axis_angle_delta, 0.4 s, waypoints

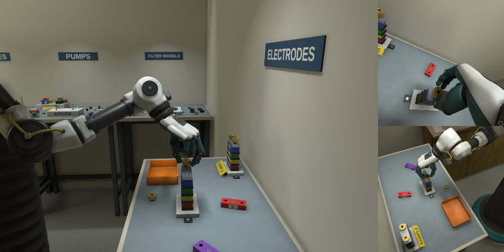R 503 -514 142, 1 0 -100, 64 -77 1, 27, tips 15 26 124, 24 68 125, 7 68 125, -10 40 61, -21 40 55. Base. Camera 110 -1108 432, 54 80 -26, 83 -56 0

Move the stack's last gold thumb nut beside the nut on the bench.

position: 0.1 0.1 -0.2; rotation: 0.01 0.01 -1.00 50.1; gripper: 2.8; thumb: 0.0 0.0 0.0; index: 0.0 0.0 0.0; middle: 0.0 -0.1 0.0; ring: 0.0 0.0 0.3; little: 0.0 0.0 0.4
base: 0.0 0.1 0.0
